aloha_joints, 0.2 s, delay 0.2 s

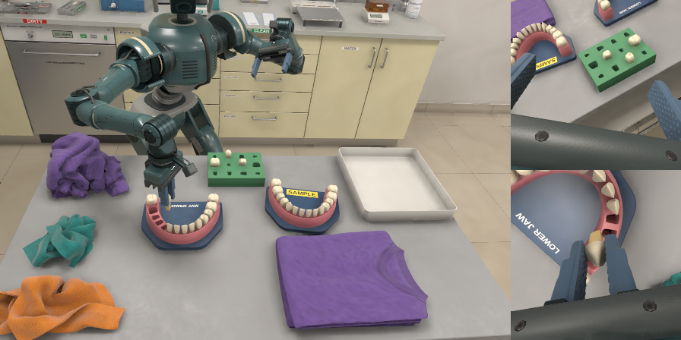R joints 96 66 -83 72 -91 101 -13, 491 -492 142, 2 2 -100, 32 -95 -1, 19. L joints 53 45 -21 136 -92 73 -17, 372 73 276, 36 -82 -44, -90 -18 -39, 110. Torso joints 317. Base. Camera 1112 -986 870, -45 64 -62, 77 63 8
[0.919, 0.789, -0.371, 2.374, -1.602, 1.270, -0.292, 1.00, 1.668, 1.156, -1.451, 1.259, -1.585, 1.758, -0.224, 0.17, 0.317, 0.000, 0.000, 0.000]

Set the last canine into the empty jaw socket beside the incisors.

[0.919, 0.789, -0.371, 2.375, -1.602, 1.270, -0.291, 1.00, 1.648, 1.148, -1.450, 1.179, -1.606, 1.741, -0.019, 0.00, 0.317, 0.000, 0.000, 0.000]
